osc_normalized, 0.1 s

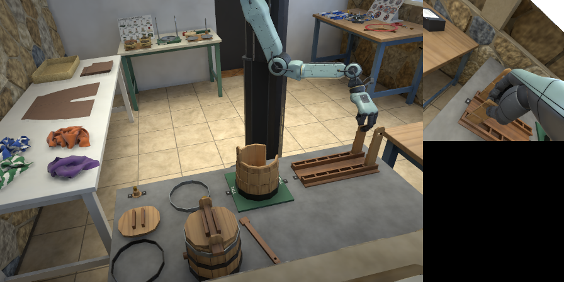R 81 613 173, 0 0 -100, 68 73 0, 5, tips 20 42 148, 31 66 150, 10 67 149, -13 50 69. Base. Camera 1407 756 935, -65 -52 -56, -58 81 -8

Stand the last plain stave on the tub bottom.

[0.007, -0.005, 0.072, 0.000, 0.000, 0.000, 1.00, 0.000, 0.000, 0.000, 0.000, 0.000, 0.000, 0.000, 0.000, 0.000, 0.000, 0.000, 0.000, 0.000, 0.000, 0.000]
